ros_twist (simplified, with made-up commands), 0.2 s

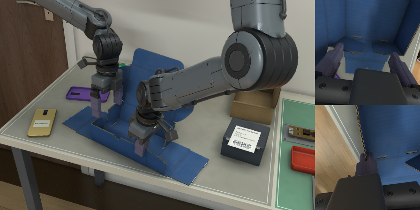R 47 -73 856, 3 17 -99, 99 -16 0, 2. L 160 102 883, -7 1 -100, -98 17 7, 94. Base. Camera -644 -406 1540, 76 32 -57, 40 -91 3

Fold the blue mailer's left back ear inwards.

right_twist: {linear: {x: 0.000, y: 0.000, z: 0.000}, angular: {x: 0.00, y: 0.00, z: 0.00}}
right_gripper: {position: 0.000}
left_twist: {linear: {x: -0.054, y: 0.009, z: -0.015}, angular: {x: 0.00, y: 0.00, z: 0.00}}
left_gripper: {position: 0.094}
cmd_vel: {linear: {x: 0.000, y: 0.000}, angular: {z: 0.00}}
